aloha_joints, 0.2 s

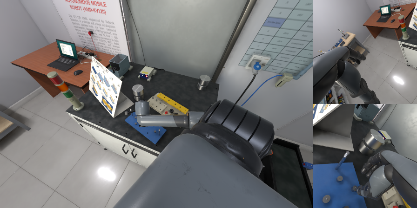R joints 0 44 -34 103 -3 -70 86, 503 -336 75, 2 -2 -100, 76 -65 3, 32, tips 16 22 124, 26 71 124, 6 71 124, -13 40 66. L joints -1 93 49 120 98 -98 32, 429 392 634, 0 0 -100, -100 0 0, 96, tips 17 13 122, 29 -106 123, 6 -107 125, -18 -107 121. Torso joints 885. Base. Head -47 51. Camera 103 -55 754, 43 -46 -78, -73 -68 0
[-0.013, 1.624, 0.847, 2.089, 1.704, -1.712, 0.561, 1.00, 0.017, 0.013, 0.122, 0.029, -0.106, 0.123, 0.006, -0.107, 0.125, -0.018, -0.107, 0.121, -0.001, 0.772, -0.599, 1.792, -0.059, -1.226, 1.503, 0.33, 0.016, 0.022, 0.124, 0.026, 0.071, 0.124, 0.006, 0.071, 0.124, -0.013, 0.040, 0.066, 0.885, 0.000, 0.000, 0.000, -0.820, 0.891]

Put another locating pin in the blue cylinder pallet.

[-0.012, 1.622, 0.850, 2.093, 1.704, -1.714, 0.564, 1.00, 0.017, 0.013, 0.122, 0.029, -0.106, 0.123, 0.006, -0.107, 0.125, -0.018, -0.107, 0.121, 0.025, 0.808, -0.548, 1.706, 0.014, -1.148, 1.472, 0.33, 0.016, 0.023, 0.124, 0.026, 0.071, 0.124, 0.006, 0.071, 0.124, -0.013, 0.040, 0.066, 0.886, 0.000, 0.000, 0.000, -0.821, 0.889]
